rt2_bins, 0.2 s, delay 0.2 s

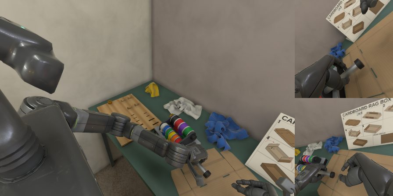R 450 -226 185, -5 78 -62, 96 -14 -26, 3, tips 15 34 124, 16 60 126, 6 44 75, -10 40 66, -21 39 59. L 470 -59 81, 20 10 -98, -97 18 -18, 16, tips 16 -31 124, 24 -63 125, 7 -62 125, -10 -43 56, -22 -42 51. Base. Camera 71 -235 741, 48 64 -60, 79 -61 -3

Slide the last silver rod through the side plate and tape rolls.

0 128 128 128 128 128 128 247 128 128 128 128 128 128 128 128 128 128 128 128 128 128 128 130 145 128 128 128 128 252 128 128 128 128 128 128 128 128 128 128 128 128 128 128 128 128 128 128
